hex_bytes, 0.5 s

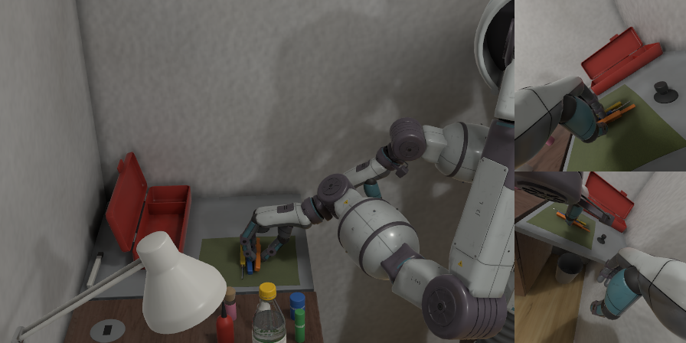R 218 1009 1628, 0 100 0, -97 0 26, 46, tips 21 25 153, 30 92 154, 6 91 154. L -35 1015 1489, -39 92 -1, 92 39 0, 8, tips 22 -40 152, 30 -69 155, 6 -70 154. Base. Camera 1043, -2 47 88, 100 4 0

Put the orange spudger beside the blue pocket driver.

8008008008008008009D68008008008008008008008008008017D07FA800800800EA57ED89B82A8047918227FD7CB81A800800800
